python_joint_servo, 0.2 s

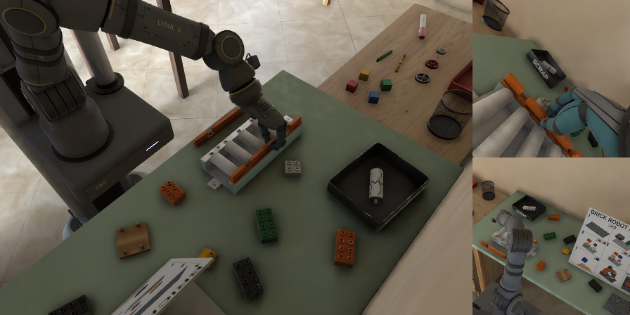R joints 7 20 53 112 -67 44 85, 452 246 58, 3 -3 -100, 100 3 3, 2, tips 14 32 104, 17 47 105, 7 47 105. Torso joints 424. Base. Camera 756 -143 658, -44 41 -80, 73 68 -5
arm.servo_j([0.125, 0.349, 0.928, 1.954, -1.174, 0.763, 1.479])
arm.gripper.move(0.002)
arm.move_thumb(0.014, 0.032, 0.104)
arm.move_index(0.017, 0.047, 0.105)
arm.move_middle(0.007, 0.047, 0.105)
torso.move(0.424)
base.move(0.000, 0.000, 0.000)

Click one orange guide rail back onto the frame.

arm.servo_j([0.127, 0.346, 0.931, 1.952, -1.170, 0.764, 1.475])
arm.gripper.move(0.003)
arm.move_index(0.018, 0.048, 0.105)
arm.move_middle(0.008, 0.048, 0.105)
